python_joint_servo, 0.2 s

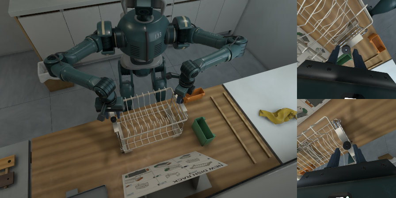R joints 102 43 -87 93 -81 101 57, 487 -208 267, 0 0 -100, -11 -99 0, 40. L joints 109 38 -95 107 -74 92 -66, 422 136 252, 0 0 -100, -72 70 0, 40. Torso joints 369. Base. Camera 915 -128 1000, -56 11 -82, 15 99 3
right.servo_j([1.781, 0.746, -1.515, 1.616, -1.405, 1.755, 0.997])
right.gripper.move(0.040)
left.servo_j([1.897, 0.671, -1.662, 1.864, -1.294, 1.608, -1.154])
left.gripper.move(0.040)
torso.move(0.369)
base.move(0.000, 0.000, 0.000)

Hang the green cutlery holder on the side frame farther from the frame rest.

right.servo_j([1.798, 0.750, -1.499, 1.633, -1.413, 1.758, 0.723])
left.servo_j([1.928, 0.667, -1.678, 1.859, -1.268, 1.604, -0.748])
